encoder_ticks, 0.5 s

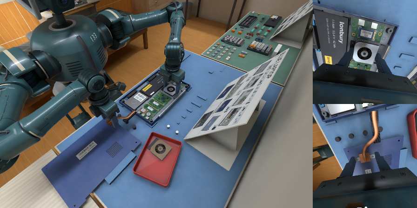R joints 87 37 -77 123 -85 101 -4, 349 -106 75, 0 1 -100, 100 1 0, 58. L joints 104 55 -105 116 96 -84 -32, 408 226 31, -1 0 -100, 100 -2 -1, 63. Torso joints 257. Base. Camera 737 -261 594, -43 49 -76, 77 64 -3
3043,2469,1174,3448,1075,3192,1997,58,3228,2673,853,3363,3138,1097,1689,63,257,0,0,2048

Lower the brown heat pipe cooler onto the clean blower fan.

3043,2469,1175,3448,1075,3192,1997,48,3217,2674,848,3365,3125,1107,1690,53,257,0,0,2048
